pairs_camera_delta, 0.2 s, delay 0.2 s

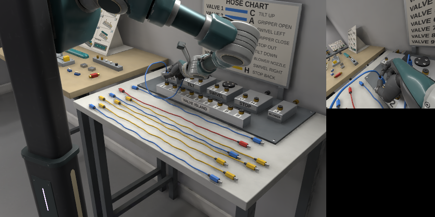R 8 -139 1375, -77 37 52, 31 -49 82, 1, tips 18 35 106, 19 58 108, 6 45 62, -10 43 56, -22 42 50. Base. Camera 600, -2 -89 -46

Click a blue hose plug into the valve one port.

position x=-2 y=+5 z=+6 grip=-1 thumb thumb_x=+1 thumb_y=+8 thumb_z=-4 index index_x=+1 index_y=-8 index_z=-5 middle middle_x=+0 middle_y=+0 middle_z=+0 ring ring_x=+0 ring_y=+0 ring_z=+0 little little_x=+1 little_y=+0 little_z=+0 | base forward=+0 left=+0 turn_left=+0.0
